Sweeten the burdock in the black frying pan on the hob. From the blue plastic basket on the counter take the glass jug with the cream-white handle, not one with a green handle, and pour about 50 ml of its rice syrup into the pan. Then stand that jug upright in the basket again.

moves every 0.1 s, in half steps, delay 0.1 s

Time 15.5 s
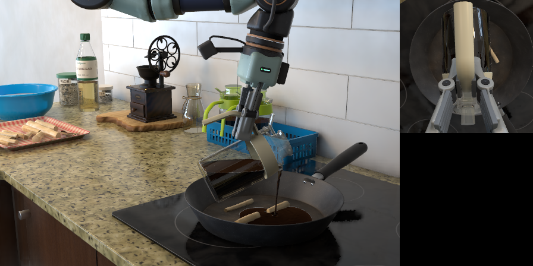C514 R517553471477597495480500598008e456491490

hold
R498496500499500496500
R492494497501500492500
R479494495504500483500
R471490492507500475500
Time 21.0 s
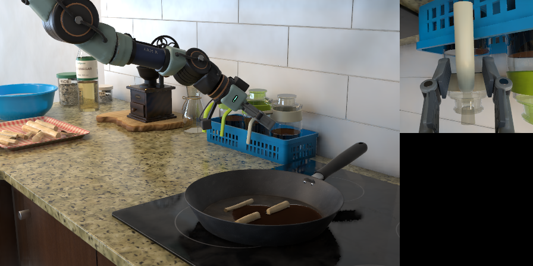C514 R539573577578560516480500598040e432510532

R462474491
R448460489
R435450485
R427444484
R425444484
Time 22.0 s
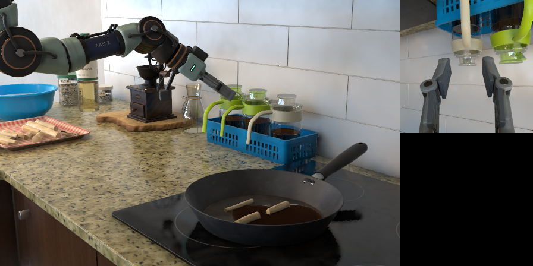C514 R514553571579560516480500598040e405524518

R500500500
hold
hold
hold
hold
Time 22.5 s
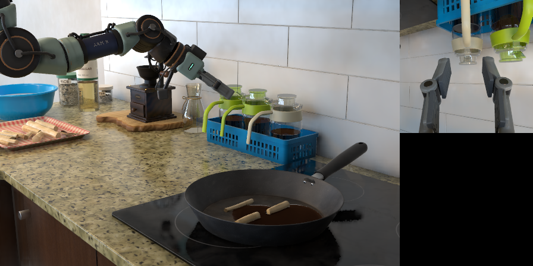C514 R514553571579560516480500598040e405524518

hold
hold
hold
hold
hold
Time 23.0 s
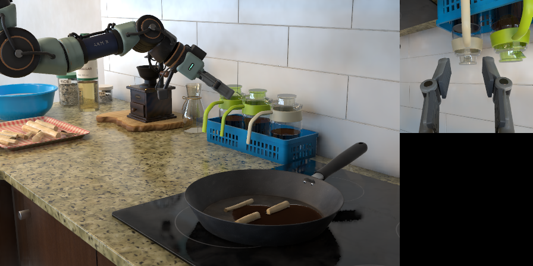C514 R514553571579560516480500598040e405524518

hold
hold
hold
hold
hold
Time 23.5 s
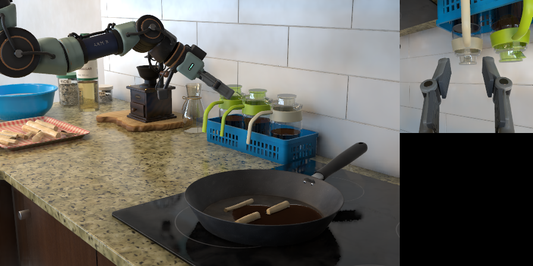C514 R514553571579560516480500598040e405524518

done
